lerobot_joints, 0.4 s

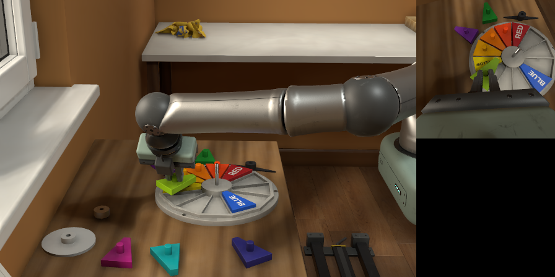R joints -58 84 -80 81 46 75 85, 598 79 69, -8 -59 -81, -99 15 -1, 13. Torso joints 495. Base. Camera 500 1226 603, 2 -93 -37, -100 -3 0
{"j1.pos": -58.5, "j2.pos": 83.8, "j3.pos": -80.0, "j4.pos": 80.8, "j5.pos": 45.7, "j6.pos": 75.0, "j7.pos": 85.4, "grip.pos": 11, "t1.pos": 495.1, "forward.pos": 0.0, "left.pos": 0.0, "turn_left.pos": 0.0}

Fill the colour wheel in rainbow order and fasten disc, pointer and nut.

{"j1.pos": -56.5, "j2.pos": 84.8, "j3.pos": -80.2, "j4.pos": 77.2, "j5.pos": 46.3, "j6.pos": 82.7, "j7.pos": 93.9, "grip.pos": 0, "t1.pos": 495.3, "forward.pos": 0.0, "left.pos": 0.0, "turn_left.pos": 0.0}
